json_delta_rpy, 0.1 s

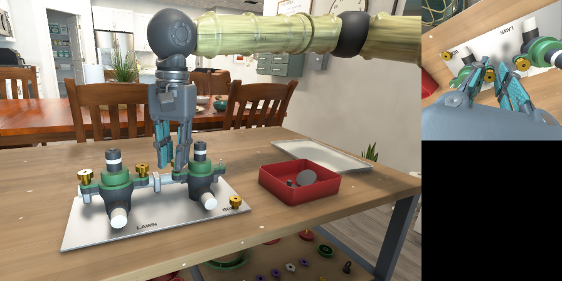R 638 232 918, 0 0 -100, 76 65 0, 23. Camera 221 424 1105, 79 -53 -31, -55 -83 4

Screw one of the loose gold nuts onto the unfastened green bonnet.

{"arm": {"position": {"x": 3.1, "y": 1.4, "z": 0.0}, "rotation": {"roll": 0.0, "pitch": 0.1, "yaw": -11.2}, "grip": 0.17}}
